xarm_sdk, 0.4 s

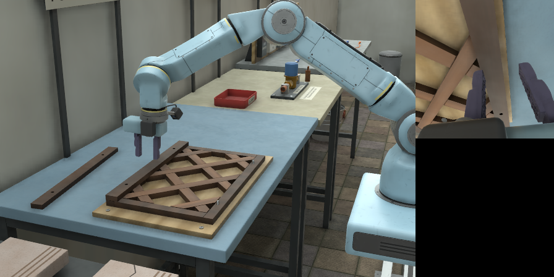R 663 200 70, 3 1 -100, 100 2 3, 38. Base. Camera 75 1297 530, 35 -88 -32, -93 -37 -1
arm.set_servo_cartesian([663.3, 200.4, 70.1, 178.1, -0.5, 91.2])
arm.set_gripper_position(449)
base.move(0.0, 0.0, 0.0)

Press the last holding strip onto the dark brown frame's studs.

arm.set_servo_cartesian([762.7, 225.4, 76.1, 158.7, -2.8, 100.0])
arm.set_gripper_position(543)
